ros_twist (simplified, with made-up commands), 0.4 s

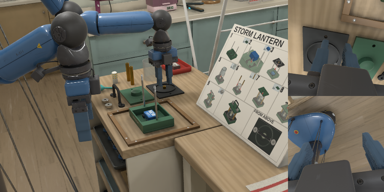R 312 -334 160, 1 0 -100, 0 -100 0, 94. L 563 128 62, 0 0 -100, -97 -25 0, 28. Base. Camera 404 -1068 539, 6 91 -40, 99 -10 -8

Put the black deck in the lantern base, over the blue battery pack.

right_twist: {linear: {x: 0.000, y: 0.000, z: 0.000}, angular: {x: 0.00, y: 0.00, z: 0.00}}
right_gripper: {position: 0.094}
left_twist: {linear: {x: 0.013, y: 0.137, z: -0.045}, angular: {x: 0.00, y: 0.00, z: 0.00}}
left_gripper: {position: 0.028}
cmd_vel: {linear: {x: 0.000, y: 0.000}, angular: {z: 0.000}}
